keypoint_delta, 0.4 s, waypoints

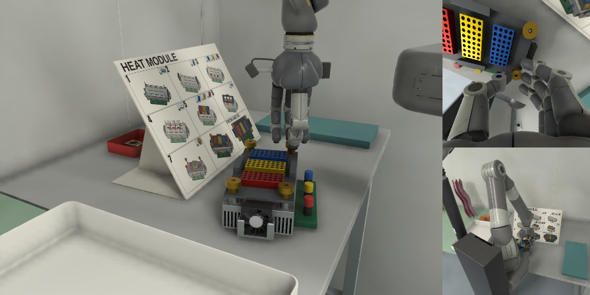R 149 253 743, 0 100 -1, 0 1 100, 15, tips 0 -20 176, 30 18 178, 0 19 178, -30 17 178. Base. Camera 361, 0 35 94, 100 0 0

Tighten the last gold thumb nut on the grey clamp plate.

R499504500473500515528499488t500499501i500500501m500498501r500500501 B500500500
